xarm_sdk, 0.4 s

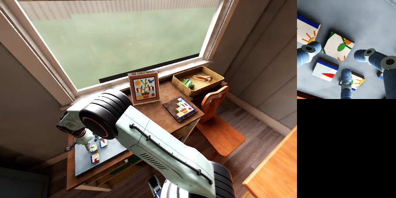R 436 383 47, 0 0 -100, 100 -3 0, 49, tips 0 -52 146, 20 11 146, -20 11 146. Base. Camera 45 172 717, 61 -33 -72, -48 -88 0
arm.set_servo_cartesian([435.9, 383.3, 47.3, 180.0, 0.2, 88.2])
arm.set_gripper_position(295)
arm.move_thumb(0.0, -52.4, 146.5)
arm.move_index(19.9, 11.0, 146.3)
arm.move_middle(-20.0, 11.1, 146.3)
base.move(0.0, 0.0, 0.0)

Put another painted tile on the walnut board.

arm.set_servo_cartesian([436.6, 387.1, 46.6, 179.9, 0.2, 89.1])
arm.move_thumb(0.0, -53.2, 146.4)
arm.move_index(19.8, 10.9, 146.3)
arm.move_middle(-20.0, 11.2, 146.2)
base.move(0.1, 0.0, 0.0)
